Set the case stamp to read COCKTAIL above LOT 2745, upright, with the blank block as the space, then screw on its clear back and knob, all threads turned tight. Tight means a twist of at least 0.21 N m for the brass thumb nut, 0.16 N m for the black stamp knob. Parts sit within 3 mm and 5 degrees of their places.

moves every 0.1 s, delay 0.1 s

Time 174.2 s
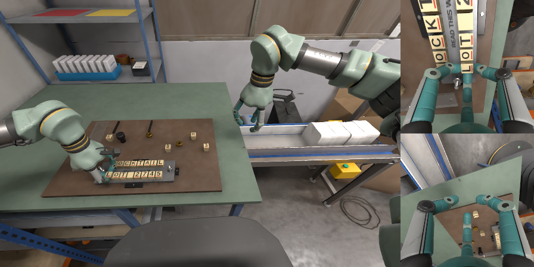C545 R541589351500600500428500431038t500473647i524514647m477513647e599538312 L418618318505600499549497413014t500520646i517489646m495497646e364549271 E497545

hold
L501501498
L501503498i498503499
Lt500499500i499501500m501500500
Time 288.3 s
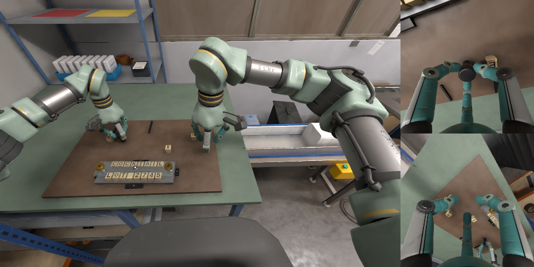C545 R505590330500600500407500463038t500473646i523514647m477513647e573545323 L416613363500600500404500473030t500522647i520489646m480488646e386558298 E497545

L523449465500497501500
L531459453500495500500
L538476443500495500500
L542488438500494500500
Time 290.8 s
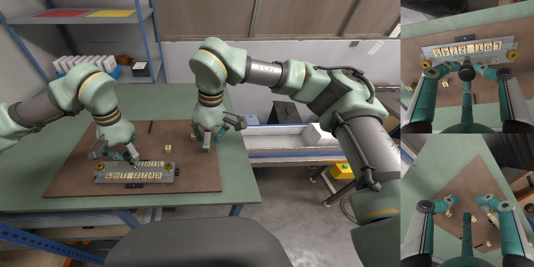C545 R504590330500600500407500463038t500473646i523514647m477513647e573545323 L442601324500600500408500461030t500522647i520489647m480489647e381559293 E497545

L501509499
L501509499e500511499
L501508499e500511499
L501507499
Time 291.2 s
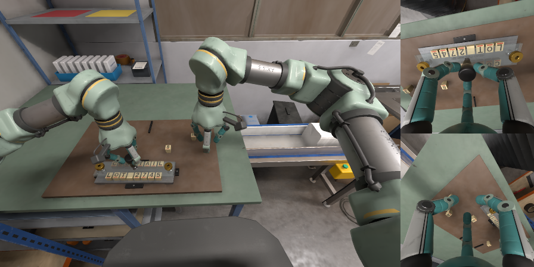C545 R504590330500600500407500463038t500473646i523514647m477513647e573545323 L442604324500600500408500461030t500522647i520489646m480489646e381563293 E497545

L501506499
L501503499
hold
hold
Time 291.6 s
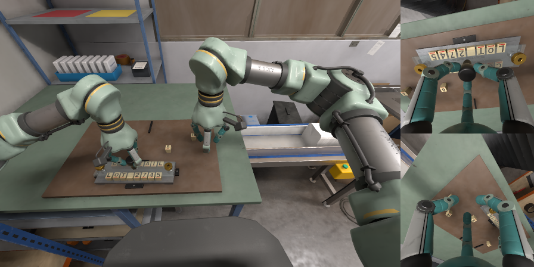C545 R504590330500600500407500463038t500473646i523514647m477513647e573545323 L442606324500600500408500461030t500522647i520489646m480489646e381564293 E497545

L501499499500513500500
L501499499500528500500
L501499499500547500500i497503499m504501498
L501499500500559500500
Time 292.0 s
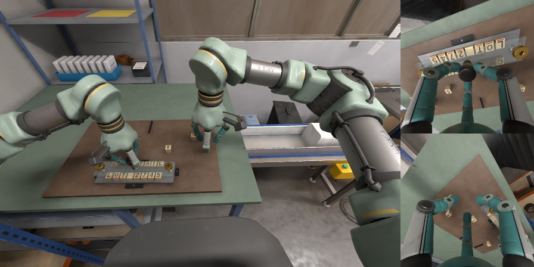C545 R504590330500600500407500463038t500473646i523514647m477513647e573545323 L442606324500600500401500487030t500522647i520489646m479489646e381562293 E497545

L501499500500567500500
L501499500500570500500
L501499500500571500500i496504499
L501499499500572500500i495505498m505503498
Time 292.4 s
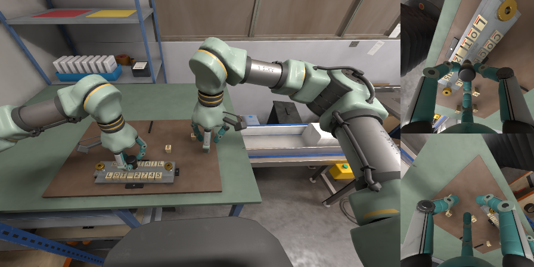C545 R504590330500600500407500463038t500473646i523514647m477513647e573545323 L442606324500600499422500563030t500522646i520489647m480489646e380556293 E497545

L501499499500572500500t500495499
L501499499500572500500
L501499499500571500500
L502499499500571500500
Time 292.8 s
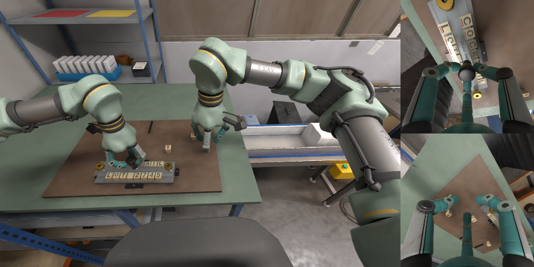C545 R504590330500600500407500463038t500473646i523514647m477513647e573545323 L442606324500600499497501600029t500522647i520489647m480488646e380550292 E497545

L502499499500571500500
L502499499500572500500
L501499499500572500500
L501499499500572500500
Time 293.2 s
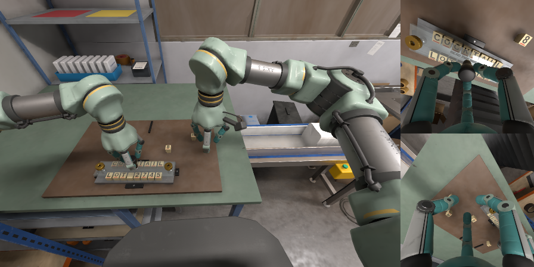C545 R504590330500600500407500463038t500473646i523514647m477513647e573545323 L442606324499600500573501568029t500522647i520489647m480488646e380544292 E497545

L501499499500571500500
L501499499500571500500
L501500499500571500500
L501499499500572500500
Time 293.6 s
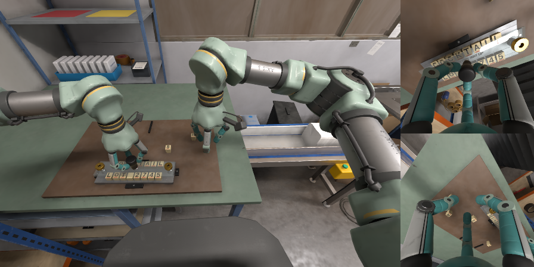C545 R504590330500600500407500463038t500473646i523514647m477513647e573545323 L442606324499600500600501490029t500522647i520489647m479489646e380540292 E497545

L501500499500572500500
L501499499500572501500
L501499499500571501500
L501499499500571501500
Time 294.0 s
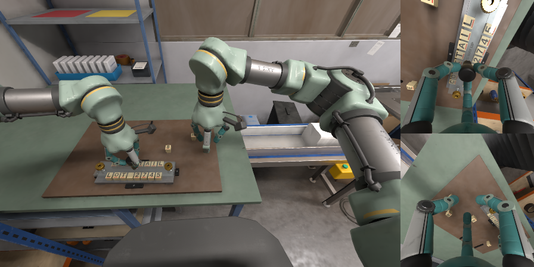C545 R504590330500600500407500463038t500473646i523514647m477513647e573545323 L442606324499600501558501418029t500522647i520489647m479489646e381535292 E497545

L501500499500571500500
L501500499500570500500m506502498
L500499499500561500500
L500499499500549500500t500496499i497504499m505501499
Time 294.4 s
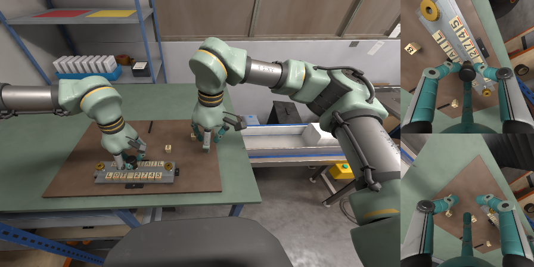C545 R504590330500600500407500463038t500473646i523514647m477513647e573545323 L442606324500600501480501402029t500522647i520489647m479489646e382532291 E497545

L501499499500529500500t500499500i499501500m501501500
L501500499500510500500t500501500i500499500m499500500
L501499499500491500500t500502500i502499500m498499500
L501499499500475500500t500503500i503498500m497498500
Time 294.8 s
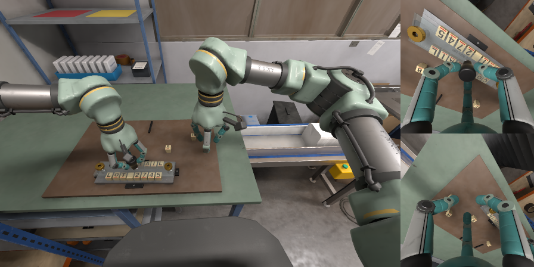C545 R504590330500600500407500463038t500473646i523514647m477513647e573545323 L442607324500600500463501407033t500524647i521488647m478488646e382531291 E497545

L501498499500457500500t500504500i504498500m496498500
L501498499500442500500m498499500
L501497499500434500500m500499500
L501497499500431500500t500501499
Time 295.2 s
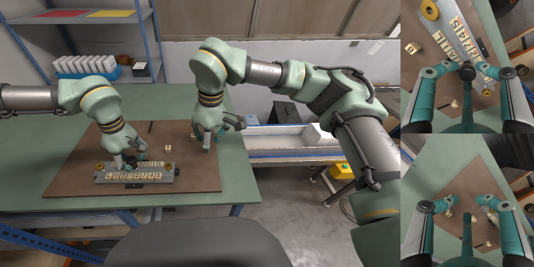C545 R504590330500600500407500463038t500473646i523514647m477513647e573545323 L442606324500600500519500402040t500528647i524486647m475487646e381534291 E497545

L501497499500430500500
L501499499500429500500
L501499499500429500500
L501499499500429500500
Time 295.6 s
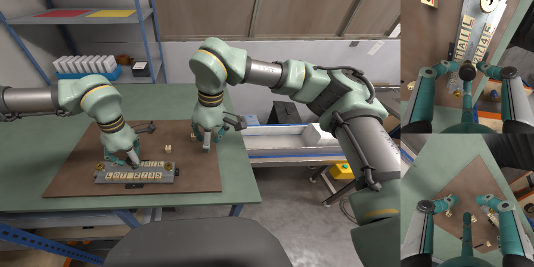C545 R504590330500600500407500463038t500473646i523514647m477513647e573545323 L442606324500600500591500458040t500528646i524486647m476486646e380538291 E497545

L501498499500430500500
L501499499500430500500
L500499499500429500500
L500499499500429500500
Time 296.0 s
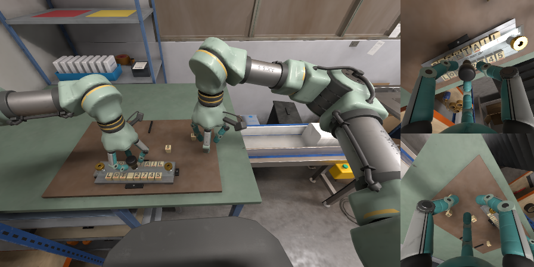C545 R504590330500600500407500463038t500473646i523514647m477513647e573545323 L442606324500600500596500529040t500528646i524486647m476486646e380542292 E497545

L501499499501429500500
L501498498501430500500
L501499498500430500500
L501499499500430500500
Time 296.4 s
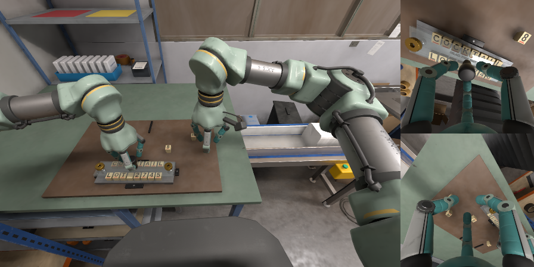C545 R504590330500600500407500463038t500473646i523514647m477513647e573545323 L442606324500600500532500595040t500528646i524486647m476486646e379547292 E497545

L501499499500429500500
L501499499500429500500
L501499499500429500500
L501499499500430500500
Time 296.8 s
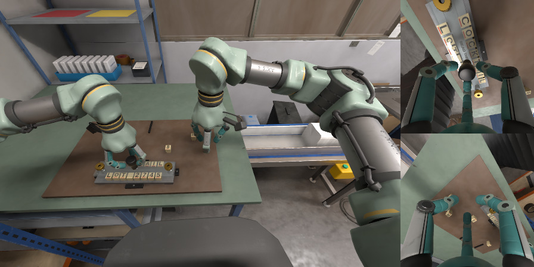C545 R504590330500600500407500463038t500473646i523514647m477513647e573545323 L442606324500600500450500587040t500528646i524486647m476486646e380552292 E497545

L501498499500430500500
L501499499500430500500
L501499499500429500500
L501499499500431500500t500496500i495502499m503502500
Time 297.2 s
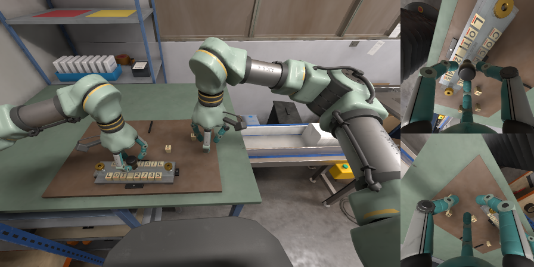C545 R504590330500600500407500463038t500473646i523514647m477513647e573545323 L442606324500600500405500531040t500528646i524486647m476486646e380558293 E497545

L501498499500440500500t500495500i495503499m504502500
L501499498500453500500i495503500
L501499498500471500500t500495500i496502500m504502500
L501499499500486500500t500500501i500499500m504502500
